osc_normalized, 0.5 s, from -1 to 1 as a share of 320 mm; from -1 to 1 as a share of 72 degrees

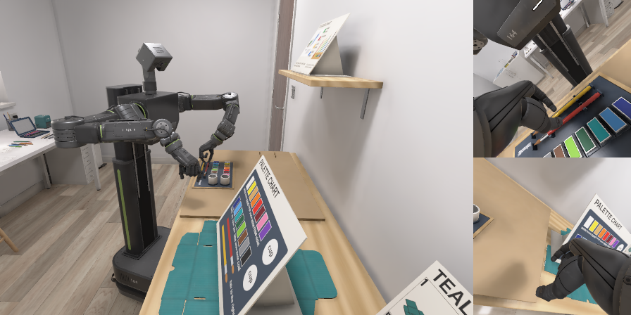R 463 -340 140, 0 0 -100, 100 1 0, 35, tips 12 7 105, 13 71 105, 5 36 62, -8 33 55, -18 33 50. L 360 -6 71, -1 0 -100, 94 34 -1, 6, tips 12 -26 105, 13 -52 106, 6 -37 62, -8 -34 56, -18 -33 50. Base. Camera 921 -1113 563, -32 88 -36, 94 35 3

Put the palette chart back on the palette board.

[0.000, 0.000, 0.000, 0.000, 0.000, 0.000, 0.13, 0.000, 0.000, 0.000, 0.000, 0.000, 0.000, 0.000, 0.000, 0.000, 0.000, 0.000, 0.000, 0.000, 0.000, 0.000, 0.000, 0.001, 0.057, -0.001, -0.009, 0.000, 0.86, 0.000, 0.000, 0.000, 0.000, 0.000, 0.000, 0.000, 0.000, 0.000, 0.000, 0.000, 0.000, 0.000, 0.000, 0.000, 0.000, 0.000, 0.000]
